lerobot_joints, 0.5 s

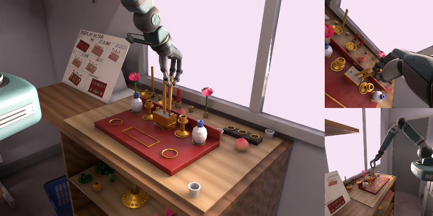R joints 18 33 114 -4 -5, 583 -161 204, -3 -5 -100, 97 -25 -2, 2, tips 15 36 124, 25 52 126, 7 53 126. Torso joints 828. Base. Camera -196 -553 509, 80 43 -42, 48 -88 1
{"j1.pos": 18.4, "j2.pos": 33.3, "j3.pos": 114.4, "j4.pos": -3.7, "j5.pos": -5.2, "grip.pos": 2, "thumb_x.pos": 15.3, "thumb_y.pos": 36.0, "thumb_z.pos": 124.5, "index_x.pos": 24.6, "index_y.pos": 52.3, "index_z.pos": 125.6, "middle_x.pos": 6.9, "middle_y.pos": 52.9, "middle_z.pos": 126.2, "t1.pos": 828.3, "forward.pos": 0.0, "left.pos": 0.0, "turn_left.pos": 0.0}

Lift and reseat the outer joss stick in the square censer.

{"j1.pos": 18.3, "j2.pos": 34.1, "j3.pos": 114.9, "j4.pos": -5.4, "j5.pos": -5.8, "grip.pos": 0, "thumb_x.pos": 15.9, "thumb_y.pos": 40.8, "thumb_z.pos": 123.4, "index_x.pos": 23.8, "index_y.pos": 49.8, "index_z.pos": 125.1, "middle_x.pos": 5.9, "middle_y.pos": 49.9, "middle_z.pos": 124.2, "t1.pos": 828.3, "forward.pos": 0.0, "left.pos": 0.0, "turn_left.pos": 0.0}
